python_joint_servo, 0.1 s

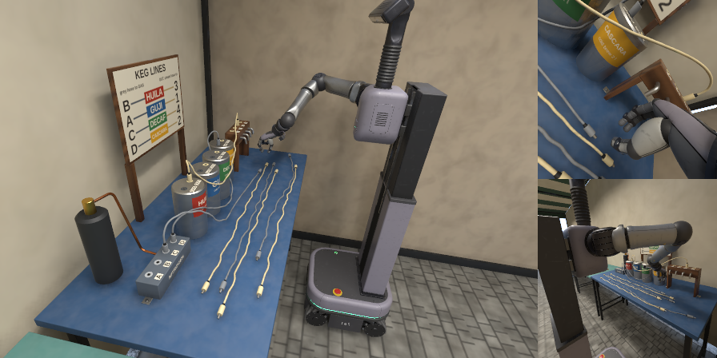R joints 98 42 55 108 40 60 -86, 525 -124 129, 2 -9 -100, 99 -10 3, 19, tips 13 24 104, 20 55 105, 5 55 105, -8 34 56. Torso joints 806. Base. Camera 300 1243 726, 13 -87 -48, -98 -17 5
arm.servo_j([1.706, 0.726, 0.954, 1.888, 0.706, 1.041, -1.504])
arm.gripper.move(0.019)
arm.move_thumb(0.013, 0.024, 0.104)
arm.move_index(0.020, 0.055, 0.105)
arm.move_middle(0.005, 0.055, 0.105)
arm.move_ring(-0.008, 0.034, 0.056)
torso.move(0.806)
base.move(0.000, 0.000, 0.000)

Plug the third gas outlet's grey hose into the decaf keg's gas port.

arm.servo_j([1.584, 0.640, 0.942, 1.708, 0.636, 0.948, -1.455])
arm.move_thumb(0.013, 0.023, 0.105)
arm.move_index(0.020, 0.056, 0.105)
